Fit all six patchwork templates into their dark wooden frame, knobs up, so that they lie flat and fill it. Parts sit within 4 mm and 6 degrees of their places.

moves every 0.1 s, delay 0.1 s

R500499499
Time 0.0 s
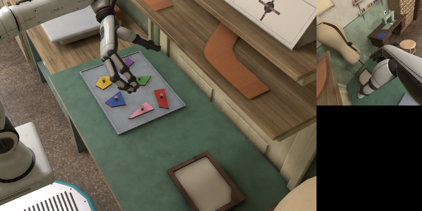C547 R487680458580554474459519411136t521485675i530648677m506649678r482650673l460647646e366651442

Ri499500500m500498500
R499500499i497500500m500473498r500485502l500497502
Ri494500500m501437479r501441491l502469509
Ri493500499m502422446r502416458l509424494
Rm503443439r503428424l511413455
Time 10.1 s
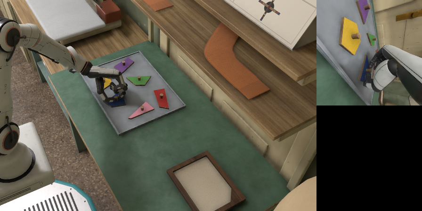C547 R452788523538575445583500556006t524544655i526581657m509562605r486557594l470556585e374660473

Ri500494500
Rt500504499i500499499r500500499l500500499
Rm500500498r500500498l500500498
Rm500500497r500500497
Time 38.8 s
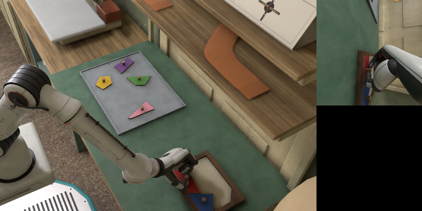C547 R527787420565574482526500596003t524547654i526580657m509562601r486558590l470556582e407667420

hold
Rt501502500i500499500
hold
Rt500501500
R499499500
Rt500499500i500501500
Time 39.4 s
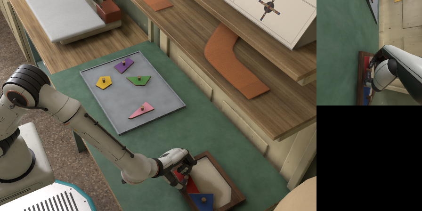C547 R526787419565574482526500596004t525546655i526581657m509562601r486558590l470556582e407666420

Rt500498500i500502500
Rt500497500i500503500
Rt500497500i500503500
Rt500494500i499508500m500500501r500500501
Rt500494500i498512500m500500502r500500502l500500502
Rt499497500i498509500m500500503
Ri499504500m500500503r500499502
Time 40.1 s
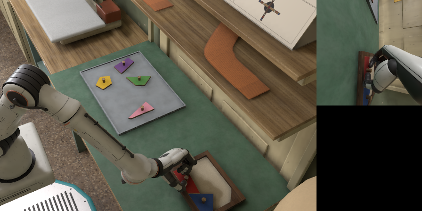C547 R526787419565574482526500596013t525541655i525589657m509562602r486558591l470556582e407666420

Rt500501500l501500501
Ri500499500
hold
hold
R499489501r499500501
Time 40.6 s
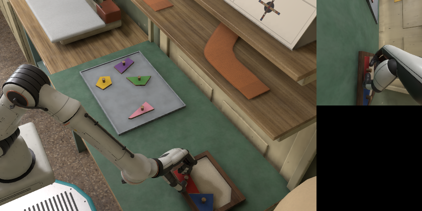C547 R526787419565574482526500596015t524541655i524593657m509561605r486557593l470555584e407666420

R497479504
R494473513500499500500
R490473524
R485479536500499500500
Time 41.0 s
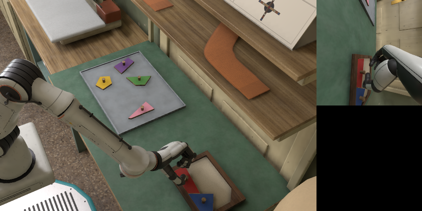C547 R524779423565574483525500597015t524541655i524593657m509561605r486557594l470555584e402663422

R481487544
R479494549500498500500
R479498549
R478500550500498500500
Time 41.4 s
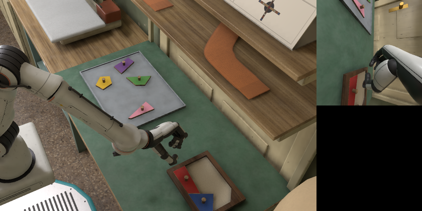C547 R515774446565574484524500597015t524541655i524593657m509561605r486557594l470555584e391657431

R478499549500498500500
R479499549501497500500
R479499550
R479500549501498500500
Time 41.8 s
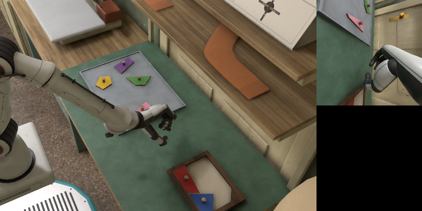C547 R507774465566574485522500598015t524541655i524593657m509561605r486557594l470555584e386655436

R479500549501498500500
R479500549501497500500
R479499549
R478499549500498500500
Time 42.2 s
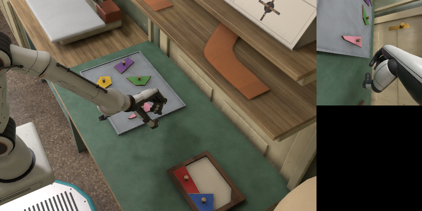C547 R499774487566574487519500598015t524541655i524593657m509561605r486557594l470555584e381653441

R479499548500497500500
R479499550
R480500549501498500500
R479500549501497500500
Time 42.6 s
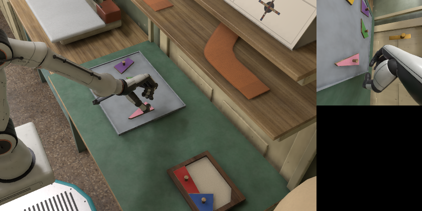C547 R490774508566574488517501598015t524541655i524593657m509561605r486557594l470555584e378653446

R479500547
R480499546501498499500
R480500546501498499500
R481500544501498500500
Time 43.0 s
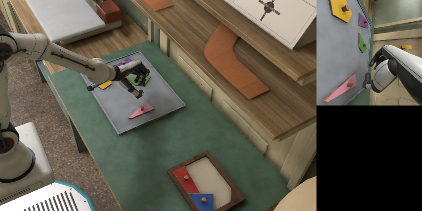C547 R480774532567573489514501599015t524541655i524593657m509561605r486557594l470555584e378655454

R481498544501498500500
R480498547501498500500
R479498548501498500500
R479498550501497500500
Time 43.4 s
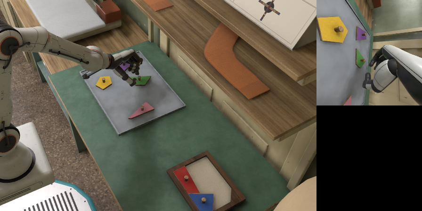C547 R473775549567574491513501599015t524541655i524593657m509561605r486557594l470555584e379656460

R479497551
R479497549501498499500
R479497549
R480500546502498500500
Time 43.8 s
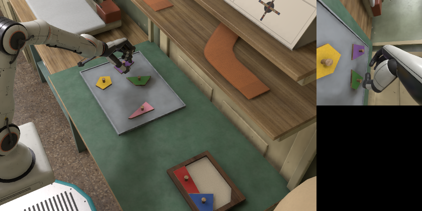C547 R463775574568573492510501599015t524541655i524593657m509561605r486557594l470555584e379662474

R483505541502497500500
R488509530
R493512518
R497509507
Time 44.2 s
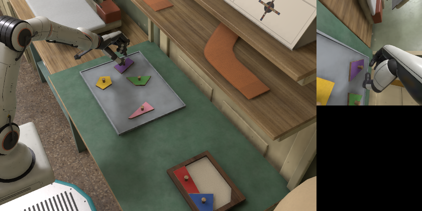C547 R457779587568573494508501600015t524541655i524593657m509561605r486557594l470555584e379666481

R500503501
hold
hold
hold
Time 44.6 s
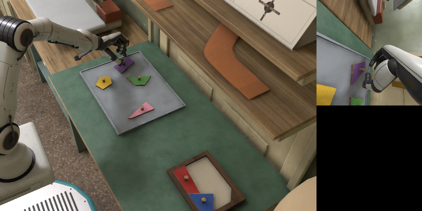C547 R457781589568573495508500600015t524541655i524593657m509561605r486557594l470555584e379668483

R500499499500500500500
R500503498
R500511498
R500516498
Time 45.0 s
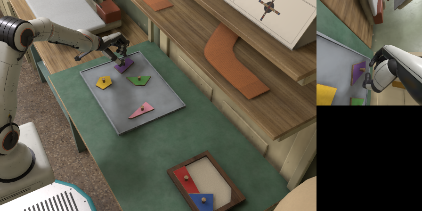C547 R457782588568573495508500600015t524541655i524593657m509561605r486557594l470555584e380668484

R500516498
R499509498
R499504498
hold
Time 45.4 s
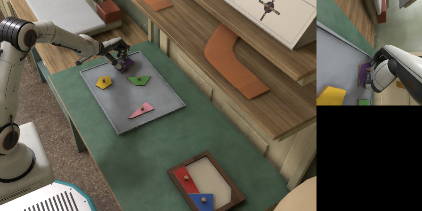C547 R457788588568573495508500600015t524541655i524593657m509561605r486557594l470555584e381671486

hold
Rt500504500i501494500
hold
Rt500504500i501494500
Rt500503500i501494500
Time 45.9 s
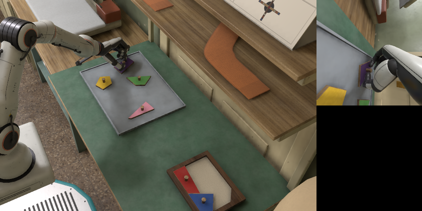C547 R457788588568573495508500600010t525543655i525589657m509561605r486557594l470555584e381671486

Ri501494500
Rt500502500i500494500
Rt500498500i500494500
Ri501494500
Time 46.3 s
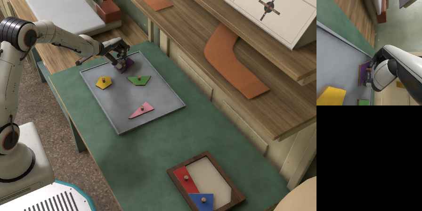C547 R457788588568573495508500600004t525546655i526582657m509561605r486557594l470555584e381671486

R500499499t500501500i500499499
Rt500503499m500500499r500501498l500500499
Rt500505499i500499499m500500498r500501497l500500498
Rm500500497
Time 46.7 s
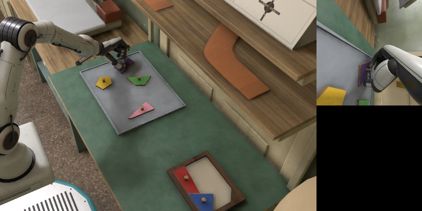C547 R457788588568573495508500600004t525545655i526579657m509562605r486557594l470556584e381671486

Rr500500498l501500498
hold
Rm500500499r500500499
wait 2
R500499498
R501499497
hold
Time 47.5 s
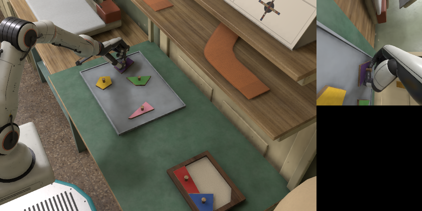C547 R457788588568573495508500600002t525547655i526579657m509562602r486557590l470556582e381671486

hold
hold
R500490498
R501479495
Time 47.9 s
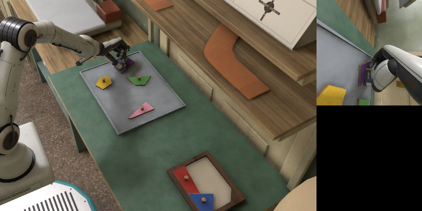C547 R457788588568573495508500600002t525547655i526579657m509562602r486557590l470556582e381670486

R506471488500501500500
R511470478
R517478467500502500500
R522486458500503500500
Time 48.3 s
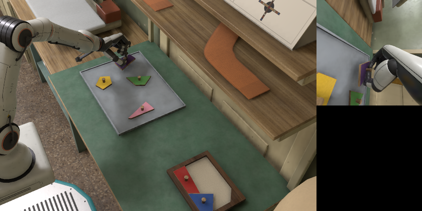C547 R460778583568573495508500600002t525547655i526579657m509562602r486557590l470556582e379665479

R525494453500503500500
R526498452500503500500
R525501451499503501500
R525500451499503500500
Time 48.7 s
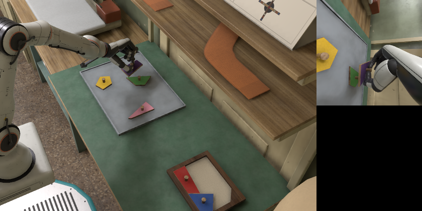C547 R470774564568573493512499599002t524547655i526579657m509562602r486557590l470556582e380660468

R526500450499503500500
R525501451499503500500
R525501452500504500500
R525500452
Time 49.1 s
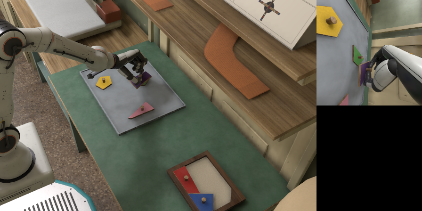C547 R481774544567573490515500599002t524547655i526579657m509562602r486557590l470556582e381657460

R525500453499503500500
R526499452499503500500
R525500453499503500500
R526499452500503499500
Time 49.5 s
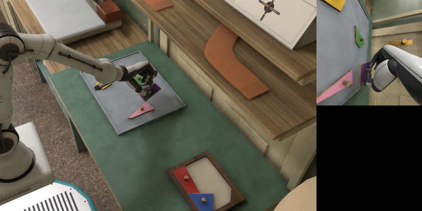C547 R492774524566574488519500598002t524547655i526579657m509562602r486557590l470556582e383656453

R526498452500503499500
R526498451499503500500
R525498453499503500500
R526498453499504500500
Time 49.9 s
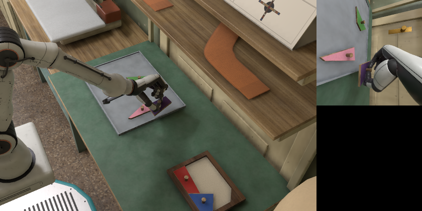C547 R503775503566573485522499597002t524547655i526579657m509562602r486557590l470556582e386656448

R526498452500504500500
R525499453500503500500
R525498452499503499500
R525498453499503499500
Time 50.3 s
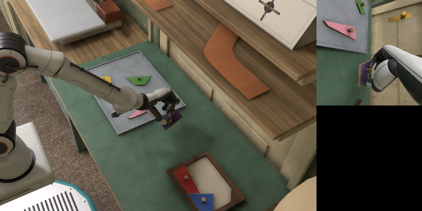C547 R514775482565574483527499596002t524547655i526579657m509562602r486557590l470556582e391657442

R525499452500503500500
R525499453500503500500
R525498453499503499500
R525498453499503499500
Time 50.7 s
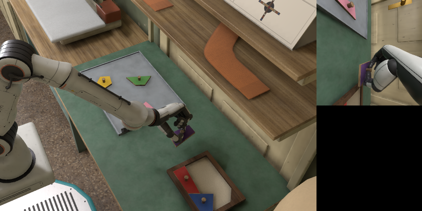C547 R527774459565574480531499595002t524547655i526579657m509562602r486557590l470556582e399660435

R525500453499503500500
R524502453500503500500
R521508459500503499500
R517514467500503499500
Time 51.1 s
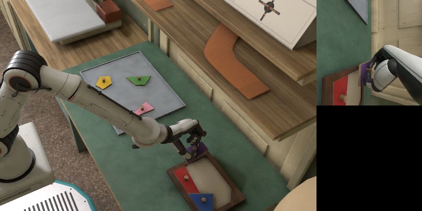C547 R536775441564574477534500594002t524547655i526579657m509562602r486557590l470556582e405664430

R511517479
R505516490
R500509498
R499502500
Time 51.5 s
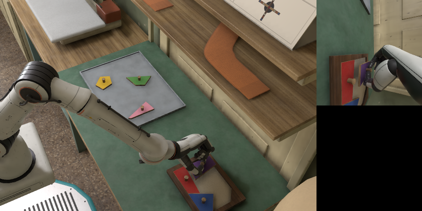C547 R542782430563574476536499593002t524547655i526579657m509562602r486557590l470556582e412669426

R499498500
R499499500499500500500
hold
hold
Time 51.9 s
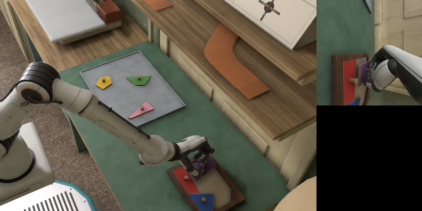C547 R542783430563573475536500593002t524547655i526579657m509562602r486557590l470556582e412670426

hold
hold
R498499501
R498499502
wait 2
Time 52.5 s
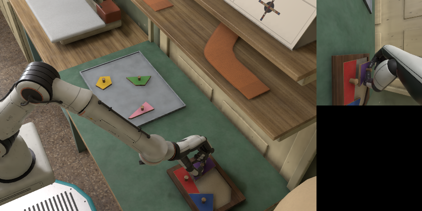C547 R542783430563573475536500593002t524547655i526579657m509562602r486557590l470556582e412669427

hold
R498500499500498500500
R498501499500497500500
R499502499501498500500
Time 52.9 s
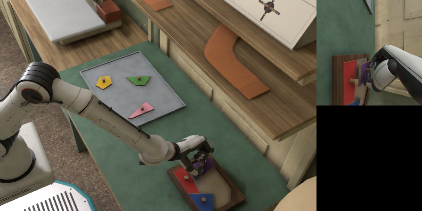C547 R542784430564573476534500594002t524547655i526579657m509562602r486557590l470556582e412670426

R499503500
R499504500
R498504501
R497503504
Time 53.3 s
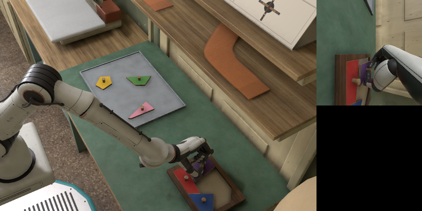C547 R542786431564574478533500594002t524547655i526579657m509562602r486557590l470556582e413671426

R495503508
R493502510
R493500509
R496499506
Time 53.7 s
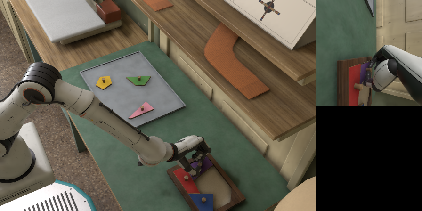C547 R540787434564574478533500594002t525547655i526579657m509562602r486557590l470556582e413670427

hold
hold
Rt500501500i500499500
Rt500501500i500501500
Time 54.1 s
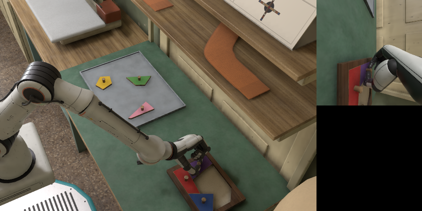C547 R539787435564574478533500594002t524547655i526579657m509562602r486557590l470556582e413670427

Rt500499500
Rt500498500i500502500
Rt500497500i499503500
R499499500t500497499i499504500
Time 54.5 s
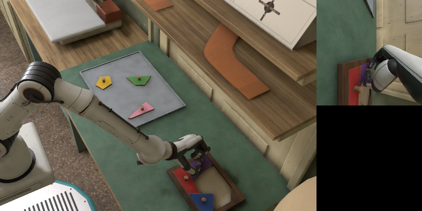C547 R539787435564574478533500594005t524545655i526580657m509562602r486557590l470556582e413670427

Rt500492500i498512499m500500502r500500501l500500501
Rm500500503r500500502l500500502
Rt500497500r500500503
Rt500502499m499500502l500500502
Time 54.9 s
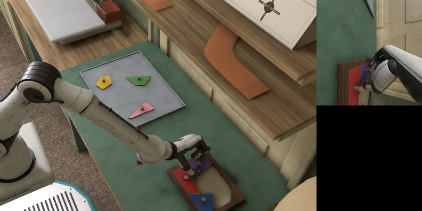C547 R539787435564574478533500594018t524537655i524592656m509562604r486557592l470556583e413670427

hold
hold
Rt500501500
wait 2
R498490501
R497481503
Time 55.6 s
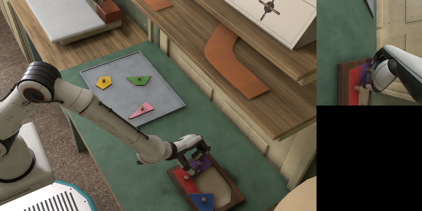C547 R539787435564574478533500594016t524540654i524593656m509561605r486557593l469556584e413670427

R491473509
R484473517
R477478526499501500500
R471487533
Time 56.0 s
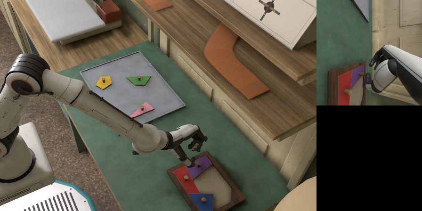C547 R535776440564573478533499594016t524540654i524593656m509561605r486557593l469556584e405664430

R467493538500501500500
R465497539500502500500
R466500537
R466500538500501501500
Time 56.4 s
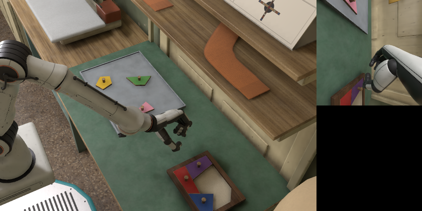C547 R519774458564573475536500593016t524540654i524593656m509561605r486557593l469556584e391657437

R466500539
R466500539
R466500537501501500500
R468500536
